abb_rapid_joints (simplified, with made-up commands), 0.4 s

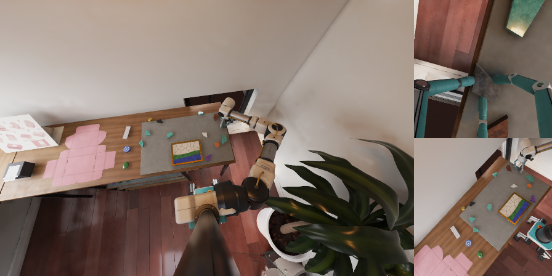R joints 72 44 -90 90 76 -77 -29, 613 -267 879, 0 0 -100, 24 97 0, 33, tips 0 -22 198, 21 13 199, -20 11 199. Torso joints 468. Base. Camera 38 -19 1970, 40 -6 -92, -17 -99 0
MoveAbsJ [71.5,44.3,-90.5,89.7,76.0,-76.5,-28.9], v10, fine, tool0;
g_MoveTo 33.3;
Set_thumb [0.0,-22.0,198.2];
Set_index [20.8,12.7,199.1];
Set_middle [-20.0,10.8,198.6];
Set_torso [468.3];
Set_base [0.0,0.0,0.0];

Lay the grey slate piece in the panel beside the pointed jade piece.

MoveAbsJ [73.7,43.3,-88.7,98.0,77.3,-82.2,-6.9], v150, fine, tool0;
g_MoveTo 18.4;
Set_thumb [0.0,-5.7,193.5];
Set_index [-3.4,-2.4,189.6];
Set_middle [4.0,-0.2,189.6];
Set_base [0.1,-0.3,0.0];
